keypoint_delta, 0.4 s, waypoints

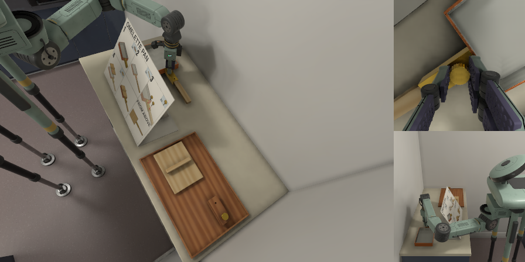R -3 768 709, 0 100 0, 7 0 100, 23. Base. Camera 824, 15 89 44, 99 -17 0

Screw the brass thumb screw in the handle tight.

R500500500499500490502500510
